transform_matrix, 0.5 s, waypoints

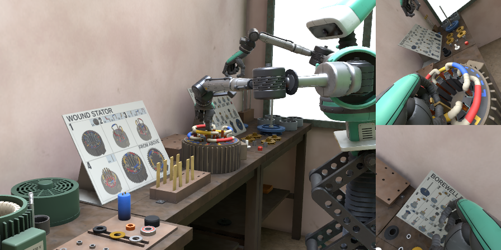R 501 -473 1064, -12 3 -99, 96 -26 -12, 12, tips 18 28 107, 17 67 107, 7 43 74, -10 40 65, -22 39 59. L 543 6 909, 2 -13 -99, -10 99 -13, 0, tips 18 -35 107, 19 -53 108, 6 -44 64, -10 -42 57, -22 -41 52. Base. Camera 260 1711 1250, 21 -96 -18, -98 -21 1
right matrix: 0.264 0.957 -0.120 0.501 0.964 -0.262 0.031 -0.473 -0.002 -0.124 -0.992 1.064; gripper: 0.012; thumb: 0.018 0.028 0.107; index: 0.017 0.067 0.107; middle: 0.007 0.043 0.074; ring: -0.010 0.040 0.065; little: -0.022 0.039 0.059
left matrix: -0.995 -0.096 0.024 0.543 -0.099 0.986 -0.131 0.006 -0.011 -0.133 -0.991 0.909; gripper: 0.000; thumb: 0.018 -0.035 0.107; index: 0.019 -0.053 0.108; middle: 0.006 -0.044 0.064; ring: -0.010 -0.042 0.057; little: -0.022 -0.041 0.052
base: 0.000 0.000 0.000

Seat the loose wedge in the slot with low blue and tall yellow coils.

right matrix: 0.265 0.956 -0.123 0.501 0.964 -0.264 0.024 -0.473 -0.010 -0.125 -0.992 1.064; gripper: 0.013; thumb: 0.017 0.028 0.107; little: -0.021 0.039 0.059
left matrix: -0.995 -0.094 0.023 0.543 -0.097 0.987 -0.131 0.006 -0.010 -0.132 -0.991 0.909; gripper: 0.008; thumb: 0.018 -0.031 0.106; index: 0.018 -0.063 0.108; middle: 0.006 -0.044 0.072; ring: -0.010 -0.040 0.063; little: -0.022 -0.039 0.057
base: 0.000 0.000 0.001
